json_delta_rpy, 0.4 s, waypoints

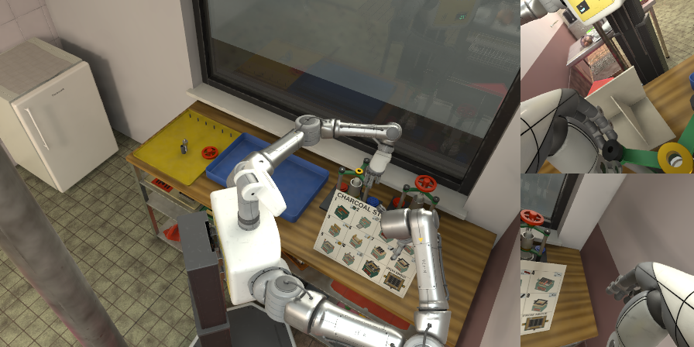R 533 -178 1254, 0 0 -100, 100 0 0, 104, tips 9 -10 133, 25 112 135, 6 113 135, -11 113 131. L 658 285 1038, -1 -1 -100, 70 72 -1, 23, tips 15 -29 134, 26 -70 135, 7 -68 135, -11 -44 67. Base. Camera -107 -751 2407, 18 65 -74, 96 -27 -1

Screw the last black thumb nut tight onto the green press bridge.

{"right": {"position": {"x": -0.9, "y": 1.5, "z": 0.6}, "thumb": {"thumb_x": 0.0, "thumb_y": 0.1, "thumb_z": 0.0}, "middle": {"middle_x": 0.1, "middle_y": 0.0, "middle_z": 0.0}, "ring": {"ring_x": -0.1, "ring_y": 0.0, "ring_z": 0.0}}, "left": {"position": {"x": -0.8, "y": 2.3, "z": 0.6}, "rotation": {"roll": 0.8, "pitch": -0.1, "yaw": 41.1}, "grip": 0.30, "thumb": {"thumb_x": -0.1, "thumb_y": 2.3, "thumb_z": 0.1}, "index": {"index_x": 0.0, "index_y": -4.9, "index_z": 0.0}, "middle": {"middle_x": 0.0, "middle_y": -5.2, "middle_z": 0.0}, "ring": {"ring_x": 0.0, "ring_y": -0.2, "ring_z": -0.2}}}
